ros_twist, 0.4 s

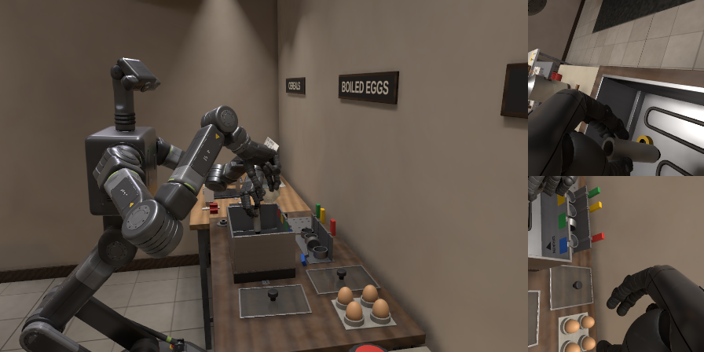R 431 -318 1092, 31 -29 -91, 68 73 -1, 37, tips 15 21 124, 24 73 126, 7 73 125, -10 40 66, -21 39 60. L 424 -67 936, 25 -17 -95, 56 83 0, 17, tips 15 -29 124, 24 -61 126, 6 -61 125, -10 -42 56, -22 -42 51. Base. Camera 289 -1274 1368, 13 96 -24, 99 -14 -2

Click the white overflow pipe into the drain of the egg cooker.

right_twist: {linear: {x: 0.000, y: 0.000, z: 0.000}, angular: {x: 0.00, y: 0.00, z: 0.00}}
right_gripper: {position: 0.036}
right_thumb: {thumb_x: 0.000, thumb_y: 0.000, thumb_z: 0.000}
right_index: {index_x: 0.000, index_y: 0.000, index_z: 0.000}
right_middle: {middle_x: 0.000, middle_y: 0.000, middle_z: 0.000}
right_ring: {ring_x: 0.000, ring_y: 0.000, ring_z: 0.000}
right_little: {little_x: 0.000, little_y: 0.000, little_z: 0.000}
left_twist: {linear: {x: 0.038, y: -0.147, z: -0.083}, angular: {x: 0.00, y: 0.00, z: -0.01}}
left_gripper: {position: 0.002}
left_thumb: {thumb_x: 0.000, thumb_y: 0.000, thumb_z: 0.000}
left_index: {index_x: 0.000, index_y: 0.000, index_z: 0.000}
left_middle: {middle_x: 0.000, middle_y: 0.000, middle_z: 0.000}
left_ring: {ring_x: 0.000, ring_y: 0.000, ring_z: 0.000}
left_little: {little_x: 0.000, little_y: 0.000, little_z: 0.000}
cmd_vel: {linear: {x: 0.000, y: 0.000}, angular: {z: 0.000}}
